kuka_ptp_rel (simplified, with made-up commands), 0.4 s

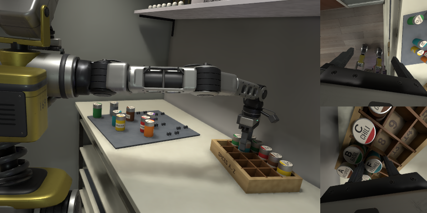R joints 66 105 -87 51 -72 79 76, 137 -761 73, 0 0 -100, -73 68 0, 56. L joints 117 20 -91 93 -64 97 -106, 402 37 271, 0 0 -100, 0 -100 0, 110. Torso joints 393. Base. Camera -685 -275 444, 95 -16 -27, -14 -99 10

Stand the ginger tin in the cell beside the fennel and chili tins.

R: PTP_REL {A1 -0.80, A2 0.83, A3 3.46, A4 0.73, A5 -1.59, A6 2.17, A7 0.60}
L: PTP_REL {A1 0.00, A2 0.07, A3 0.01, A4 0.08, A5 0.00, A6 -0.02, A7 0.01}
